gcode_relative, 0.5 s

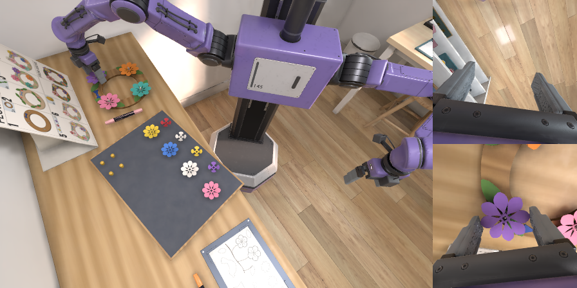R 116 -742 46, 0 0 -100, 43 90 0, 78. L 402 328 90, 0 1 -100, -11 99 1, 94. Base. Camera 721 -151 739, -48 -3 -88, -17 98 6

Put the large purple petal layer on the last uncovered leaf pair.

T1 G91 G1 X0.0 Y-0.1 Z-13.1 A-0.1 B-0.2 C0.0 S76.4
